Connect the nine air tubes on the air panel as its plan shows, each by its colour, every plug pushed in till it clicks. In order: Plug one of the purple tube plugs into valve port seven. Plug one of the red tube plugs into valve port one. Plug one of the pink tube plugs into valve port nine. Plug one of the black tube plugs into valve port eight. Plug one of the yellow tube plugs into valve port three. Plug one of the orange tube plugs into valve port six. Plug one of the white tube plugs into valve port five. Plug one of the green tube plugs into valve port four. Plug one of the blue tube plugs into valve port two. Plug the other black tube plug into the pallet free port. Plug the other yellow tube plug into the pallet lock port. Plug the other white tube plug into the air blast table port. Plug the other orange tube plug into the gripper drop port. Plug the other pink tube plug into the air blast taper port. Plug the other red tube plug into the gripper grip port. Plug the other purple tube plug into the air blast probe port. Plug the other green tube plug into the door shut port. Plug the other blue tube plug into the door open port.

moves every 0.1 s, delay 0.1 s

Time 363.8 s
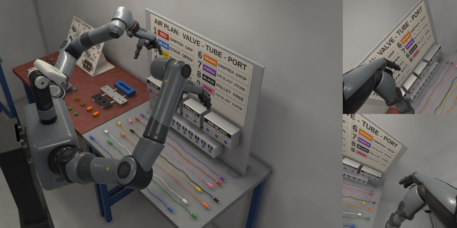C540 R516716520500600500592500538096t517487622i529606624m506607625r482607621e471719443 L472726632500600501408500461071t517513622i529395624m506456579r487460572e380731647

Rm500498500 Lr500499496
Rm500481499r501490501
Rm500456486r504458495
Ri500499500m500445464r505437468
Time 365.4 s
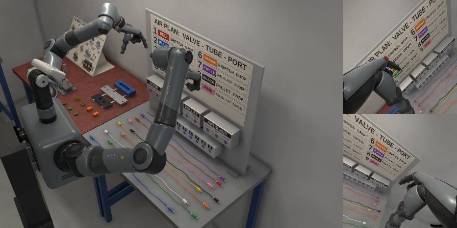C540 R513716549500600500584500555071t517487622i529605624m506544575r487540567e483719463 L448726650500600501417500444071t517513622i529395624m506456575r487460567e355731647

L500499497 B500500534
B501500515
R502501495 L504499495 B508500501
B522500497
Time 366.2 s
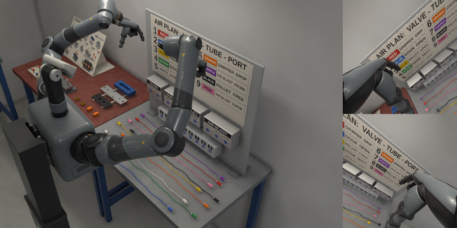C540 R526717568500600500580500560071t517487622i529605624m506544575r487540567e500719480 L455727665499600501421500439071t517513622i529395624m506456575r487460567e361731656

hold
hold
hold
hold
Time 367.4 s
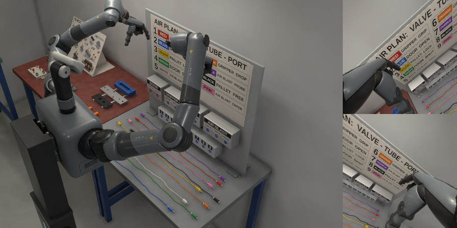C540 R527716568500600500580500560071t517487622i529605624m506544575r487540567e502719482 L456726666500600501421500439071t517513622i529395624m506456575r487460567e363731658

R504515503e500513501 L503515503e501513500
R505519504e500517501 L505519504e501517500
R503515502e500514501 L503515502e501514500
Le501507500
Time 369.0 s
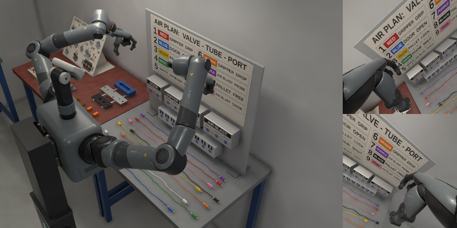C540 R529734555501600500580500560038t517507620i527578612m506544575r487540567e498730467 L438743667500600501420500439038t517493620i527422612m506456575r487460567e339735649

R507523466t500510491i499490499 L461521502t500490491i499510499e458467441
R507523467t500511496i499489500 L461521502t500489496i499511500e467479446
R506521471t500510499i500495500 L464519503t500490499i500505500
R505517477t500509499 L470518504500499500500t500491499
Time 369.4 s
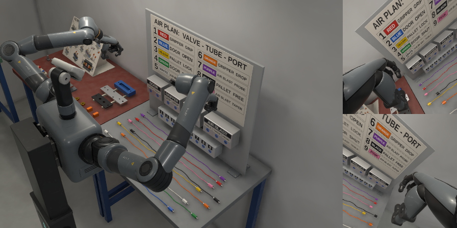C540 R532744540500600500580500560018t517520608i526566609m506544575r487540567e486731452 L422753668500600501420500440018t517480608i526434609m506456575r487460567e320721625

R504511485t500499499i500498499r500500499 L479513503t500501499i500502499r500500499
R502507492i500498500r500501500 L488508502i500502500r500501500
R501503497t500501500 L495503501t500499500r500501500
R501502499t500503500r500500501 Lt500497500r500500501
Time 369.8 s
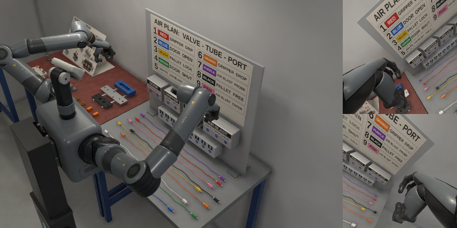C540 R533748534500600500580500560015t517522607i526564609m506544575r487540566e477729446 L414757668500600501421500439015t517478607i525436609m506456575r487460567e315720613

Rt500504500 Lt500496500r500499500
Rt500500499i500499500 Lt500500499
R500499500t500502499i500497498m500500499r500500499 L500500500t500498499i500503498m500500499r500500498
Rt500501500i500500499m500499500r500500499 L501501500500501500500t500499500i500500499m500501500r500501500
Rt500502500i500498499m500499499 L504503499501503502500t500498500i500502499r500500499
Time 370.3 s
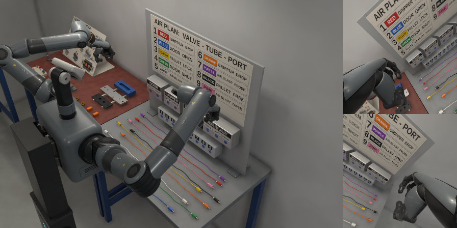C540 R533748534500600500580500560011t517526607i525563609m506544574r487540567e476729445 L414757669500600501421500439011t517474607i525437609m506456574r487459566e315720613

Rt501504499i500497499m500500497r500500497 L508506498502506503500t500496499i500503499m500500497r500500497
Rt500501500i500501501m500500501r500500501 L512510497502509505500m500500497
L516514496502511506500t500500501i500497501m500500501r500500502e511499518
Rr500500502 L519517494503514507500r500500503e514499521
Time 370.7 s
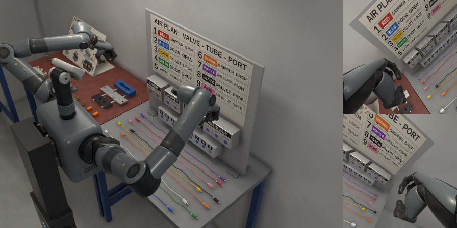C540 R533748534500600500580500560006t518530606i525561608m506544573r487540565e476729445 L417760668495600503416497446005t517470606i525440607m506456572r487460564e316720617

L522521492504517508500e515503526
Rt500500501i500501500 L525523490504520507500e517507530
L526526487503522506500e519512532
L527528485503524505500e520518533
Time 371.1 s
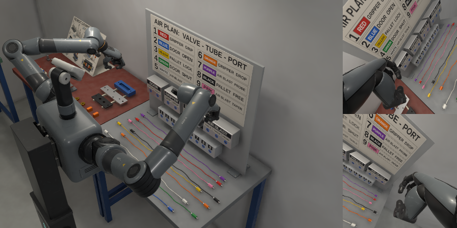C540 R533748534500600500580500560008t518529607i525563609m506544575r487540567e476729445 L426769665485598511406489468008t517471608i526436608m506457575r487460567e323721629

L528529484502525503500e520524533
L527529483501525501500
L526529482501524499500e517537529
L524527482501523496500e515545525
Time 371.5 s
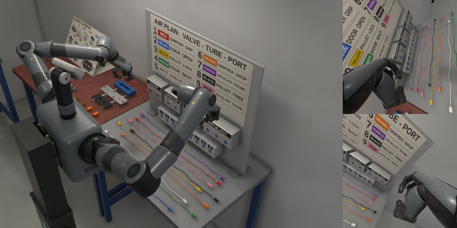C540 R533748534500600500580500560008t518529608i526564609m506544575r487540567e476729445 L438781658485597520401484504008t517471608i526436608m506456575r487460567e332732643

L521525485500521493500e510551519
L517522490500518491500e508557513
Re500501500 L513520495500514490500e503560504
L508519501500511489500e498561497
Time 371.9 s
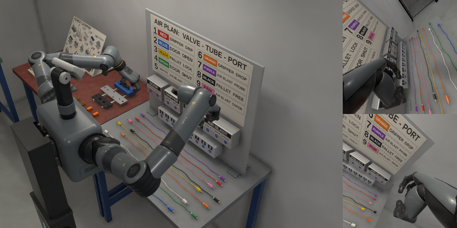C540 R533748534500600500580500560008t518529608i526564609m506544575r487540567e476728445 L448792652500597523407492535008t517471608i526436608m506456575r487460567e338754652

L502519507500507488500e495561489
L495519514501503488500e489559480
L487522520501499490500e487557473
L480523525502495491500e486551467
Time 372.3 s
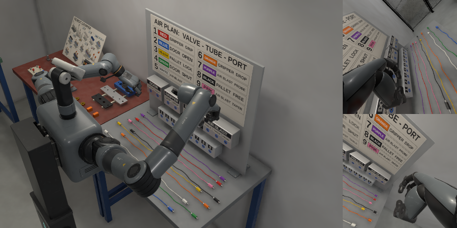C540 R533748534500600500580500560008t518529608i526564609m506544575r487540567e476729445 L450800655520596522411508546008t517471608i526436608m506456575r487460567e335780648

L472526528502493493500e484545462
L465528529503491496500e484538459
L460530529503490498500e485532457
L456530526503489500500e486526458
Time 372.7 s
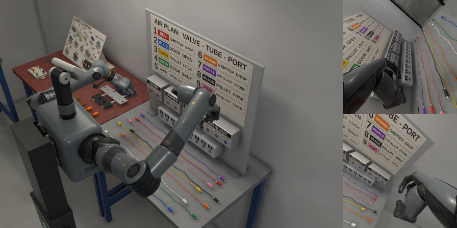C540 R533748534500600500580500560008t518529608i526564609m506544575r487540567e476729445 L436813669528592528408517536008t517471608i526436608m506456575r487460567e327804626

L454529522503489502500e487520459
L454527518503489503500e488515462
L456524514502490503500e490510466
L461521510502492504500e493508471
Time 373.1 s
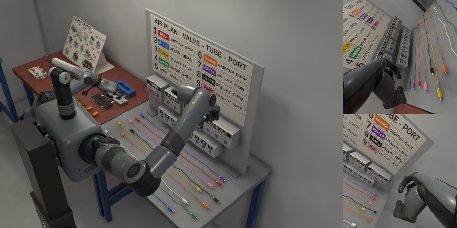C540 R533748534500600500580500560008t518529608i526564609m506544575r487540567e476729445 L418824678522591535404515522008t517471608i526436608m506456575r487460567e322810613

L467517506501494504500e495505477
L475513504501495503500e496503483
L484508502501496502500e497501489
L493503501e499500495
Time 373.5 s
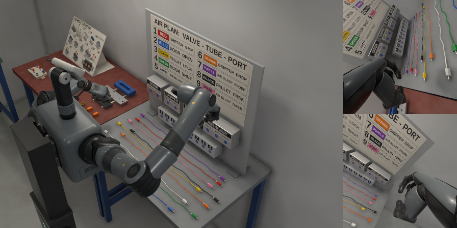C540 R533748534500600500580500560008t518529608i526564609m506544575r487540567e476729445 L402832681514591538401510513008t517471608i526436608m506456575r487460567e320813602

hold
hold
hold
hold
hold
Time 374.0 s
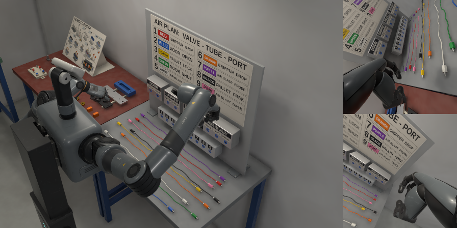C540 R533748534500600500580500560008t518529608i526564609m506544575r487540567e476729445 L401833682513591539401509511008t517471608i526436608m506456575r487460567e319813600

R498501503501500502500
R496502507503500504500
R493503512506500506500
R490504517508499509500
R487504521509499512500
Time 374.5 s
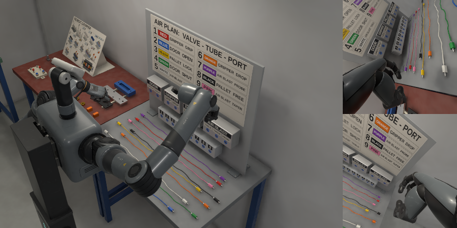C540 R531749537495600504580501560008t518529608i526564609m506544575r487540567e477729446 L401833682513591539401509511008t517471608i526436608m506456575r487460567e319813600

R484503525511500515500
R482502528513501519500
R481500530515502522500
R481497532516504526500
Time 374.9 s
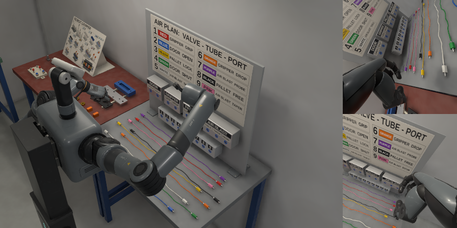C540 R524750549473594520579509561008t518529608i526564609m506544575r487540567e481731448 L401833682513591539401509511008t517471608i526436608m506456575r487460567e319813600

R481493532517505530500
R484489531518506533500e513512507
R489486530518508537500e513515506
R496483527518509541500e513518506
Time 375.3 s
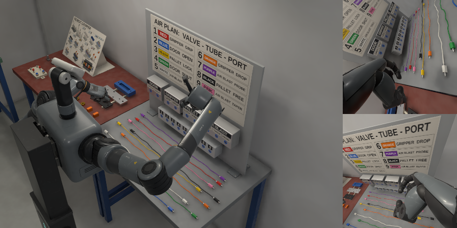C540 R515746564440567544575527560008t518529608i526564609m506544575r487540567e487735451 L401833682513591539401509511008t517471608i526436608m506456575r487460567e319813600

R503480524517510545500
R509481520516510548500
R514482515515508550500
R518485509513506553500e509528504
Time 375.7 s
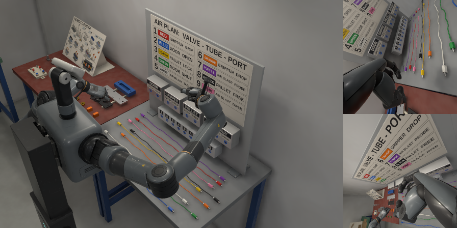C540 R515735576425496566551560562008t518529608i526564609m506544575r487540567e493745455 L401833682513591539401509511008t517471608i526436608m506456575r487460567e319813600

R522488504513503555500e508532504
R527493501513502558500e505534503
R537499501511502565500e501537501
R545509502506504572500e499541500
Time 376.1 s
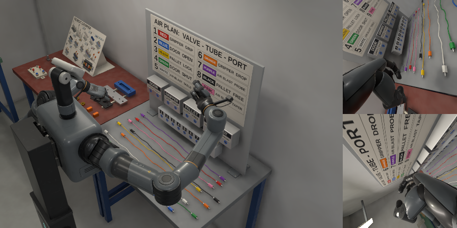C540 R525728578453438563505570572008t518529608i526564609m506544575r487540567e496755456 L401833682513591539401509511008t517471608i526436608m506456575r487460567e319813600

R544519502502505573500e494542497
R539525499499504569500e491540497
R532530495499503565500e488537496
R527535489501503563500e486535496
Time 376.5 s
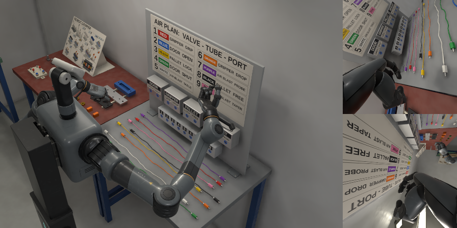C540 R547735578536429560448538577008t518529608i526564609m506544575r487540567e494772455 L401833682513591539401509511008t517471608i526436608m506456575r487460567e319813600

R521539484503503562500e483533494
R515542479504503560500e480532493
R508544475505504559500e478531494
R504546469506506557500
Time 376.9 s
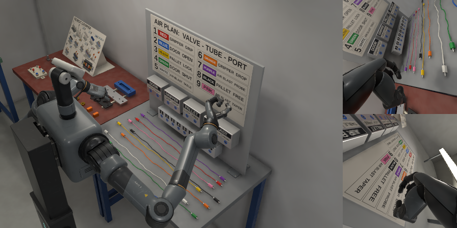C540 R558754572582486556443480579008t518529608i526564609m506544575r487540567e487786453 L401833682513591539401509511008t517471608i526436608m506456575r487460567e319813600

R504550463505509552500
R504555458500511544500e471526494
R504560454493511534500e470526496
R503563450487509524500e470522496
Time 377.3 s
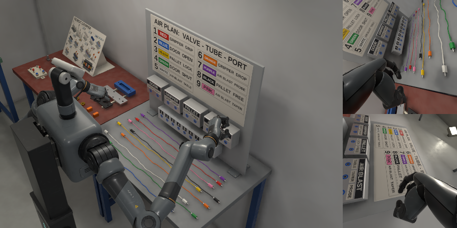C540 R559778556576547545485445582008t518529608i526564609m506544575r487540567e475797449 L401833682513591539401509511008t517471608i526436608m506456575r487460567e319813600

R500564448483506517500e471518495
R495562449482503512500e472515496
R491557452482499509500e474513497
R489548458484496507500e478509498
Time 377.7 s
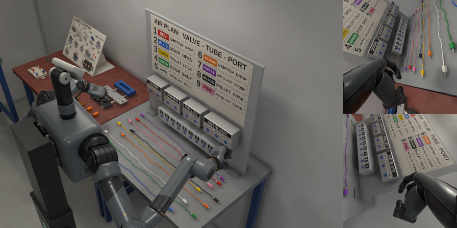C540 R558806533562574525507463592008t518529608i526564609m506544575r487540567e462806447 L401833682513591539401509511008t517471608i526436608m506456575r487460567e319813600

R487540464487495506500e481507499
R487533470489495505500e484505499
R488526476492495504500e487504499
R489520481494496503500e490503499
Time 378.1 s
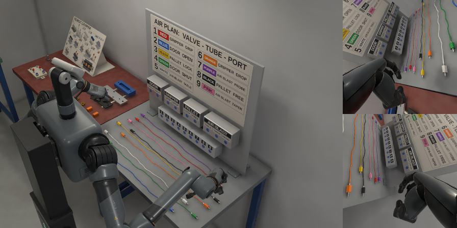C540 R552825516553584513504482598008t518529608i526564609m506544575r487540567e452809446 L401833682513591539401509511008t517471608i526436608m506456575r487460567e319813600

R492514487496497503500e493502499
R495508492497498502500e497501500 L500500500
R498503497
hold
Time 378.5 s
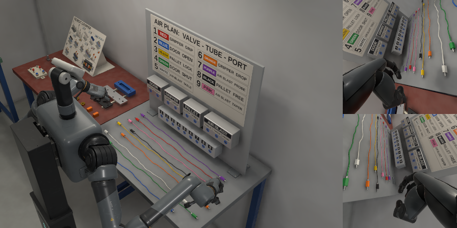C540 R549831509549586510500488599008t518529608i526564609m506544575r487540567e449810446 L401833682513591539401509511008t517471608i526436608m506456575r487460567e319813600

hold
hold
hold
L507499501499497500500
R500500500 L517498504499493500500
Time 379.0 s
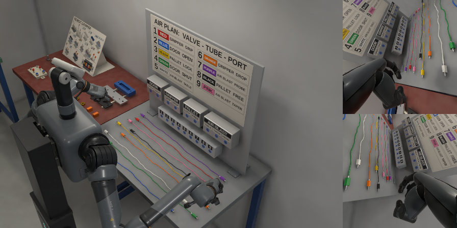C540 R548831509549587510500489599008t518529608i526564609m506544575r487540567e449810446 L402833682512591538401509509008t517471608i526436608m506456575r487460567e320813601

L533496507499487501500
L547495510498482501500
L554498513496477500500e547520526
L555505515494475499500e555521522
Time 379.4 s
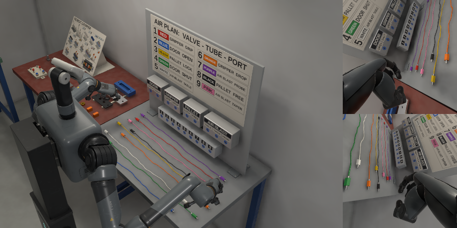C540 R548831509549587510500489599008t518529608i526564609m506544575r487540567e449810446 L416832685503593538401508488008t517471608i526436608m506456575r487460567e328817608

L551518515492475498500
L544530516489475496500
L539538517487475495500
L536542517486476495500
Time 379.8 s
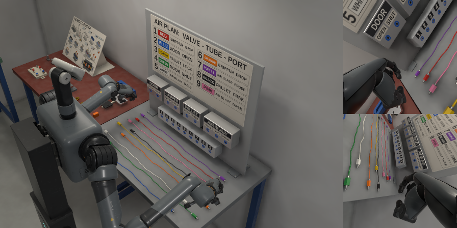C540 R549832509549587510500489599008t518529608i526564609m506544575r487540567e449810446 L436841692496597523413507451008t517471608i526436608m506456575r487460567e351825615

L534542516487478495500
L530538515489480495500
L521528510492485496500
L512517506495491497500
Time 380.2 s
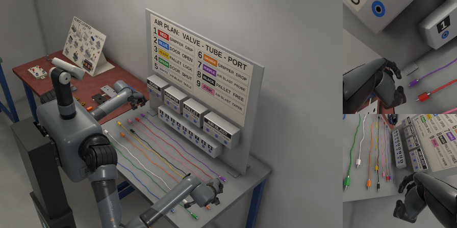C540 R549832509549587510500489599008t518529608i526564609m506544575r487540567e449810446 L450858698498600503433501426008t517471608i526436608m506456575r487460567e371826616

L504507503498496499500
hold
L500501499
hold
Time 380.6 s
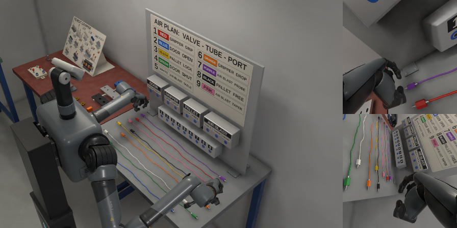C540 R548831509549587510500489599008t518529608i526564609m506544575r487540567e449810446 L452861699500600499437499422008t517471608i526436608m506456575r487460567e376826616

hold
hold
L501504499500499500500t500506501i501495501
L502508498500498499500
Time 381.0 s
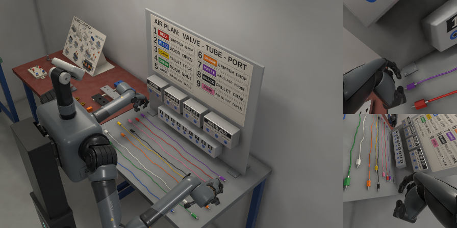C540 R549832509549587510500489599008t518529608i526564609m506544575r487540567e449810446 L452861699500600500438499422009t517471608i526436609m506456575r487460567e376826616

L503515496501497499500t500504500
L504520495501496500500
L503520496
L502516498500499500500
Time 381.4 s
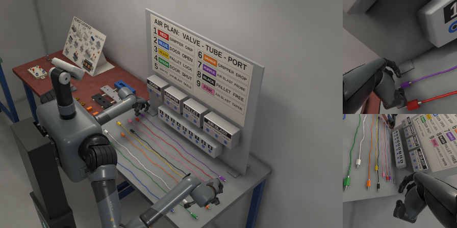C540 R549832509549587510500489599008t518529608i526564609m506544575r487540567e449810446 L454869697500600500441500419016t517476608i526431609m506456575r487460567e377827613

L500513499
L500511500
L499512499
L499513499
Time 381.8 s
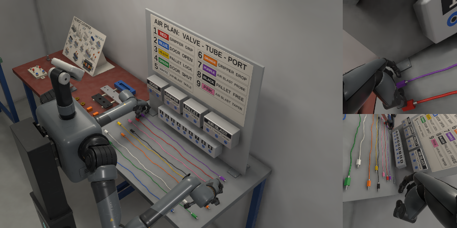C540 R548831509549587510500488599008t518529608i526564609m506544575r487540567e449810446 L454872697500600500442500419016t517476608i526431609m506456575r487460567e378827613

L498513500
L498513500t501501500
hold
Lt502501500
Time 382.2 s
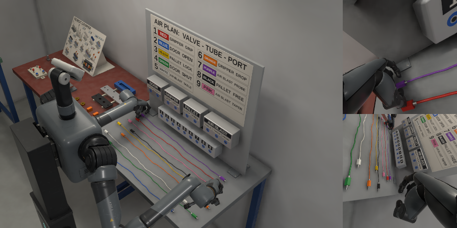C540 R548832509549587510500488599008t518529608i526564609m506544575r487540567e449810446 L455872697500600500442499419016t516476607i526431609m506456575r487460567e379826614

hold
L497510499t501496500i499505499
L497505499
L496495501
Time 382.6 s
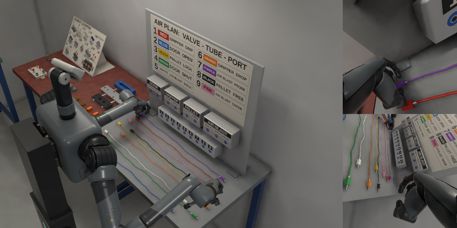C540 R548832509549587510500488599008t518529608i526564609m506544575r487540567e449810446 L454872697499600499442499419013t517475607i526434609m506456575r487460567e379826614

L495481504t501500500
L494472506t500498500i500503499m500500498r500500498
L494475506t500497499m500500497r500500497
L495485505t500500501i500500501m500500501r500500501
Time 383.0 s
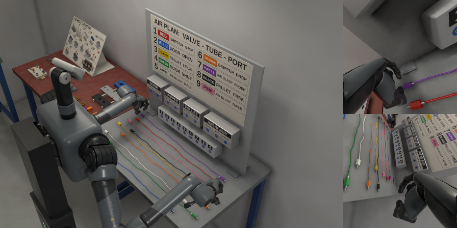C540 R548831509549587510500489599008t518529608i526564609m506544575r487540567e449810446 L452864699500600500442500419008t518472607i525437608m506456573r487460565e377826614

L498494503t500500501i500498501r500500502
hold
hold
hold
